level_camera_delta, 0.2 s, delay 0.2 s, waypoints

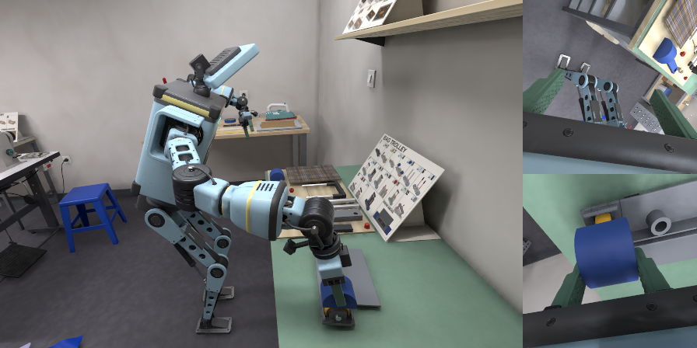R 150 524 478, 26 97 -2, 11 -1 99, 57. L -102 445 1650, 22 81 -54, 31 -58 -75, 110. Base. Camera 1403, -3 40 91, 100 7 0

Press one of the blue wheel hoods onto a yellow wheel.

R500533498501502499490 L500500500500501499500 B500500500
